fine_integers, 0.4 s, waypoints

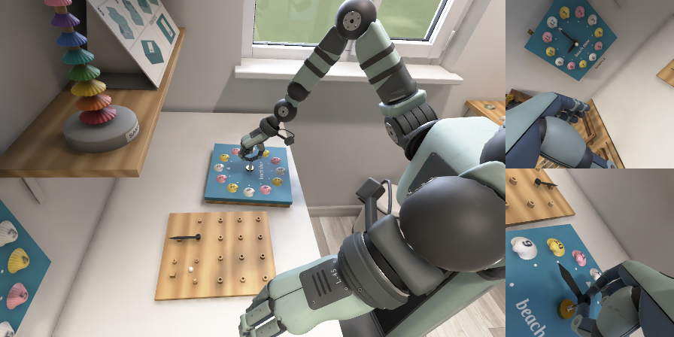R 451 -378 75, 2 2 -100, 100 -1 2, 3, tips 15 27 90, 15 48 92, 5 38 52, -9 36 47. L 527 195 334, 0 0 -100, -100 0 0, 81, tips 13 10 103, 18 -89 104, 3 -89 105, -11 -90 102. Base. Camera 615 303 672, -19 -72 -67, -98 19 7
45102,-37755,7455,-22276,-22127,-477,323,1475,2728,9019,1530,4843,9152,539,3780,5239,-885,3555,4700,52729,19475,33404,22202,-22202,-20,8060,1261,1028,10332,1774,-8899,10427,337,-8948,10526,-1056,-9014,10208,0,0,0

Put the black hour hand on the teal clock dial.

45260,-37989,6455,-22150,-22229,-728,0,1375,3228,8819,1630,4143,8852,539,3782,5231,-885,3655,4700,52668,19386,33448,22211,-22211,-12,8060,1261,1028,10332,1774,-8899,10427,337,-8948,10526,-1056,-9014,10208,-46,-12,-2
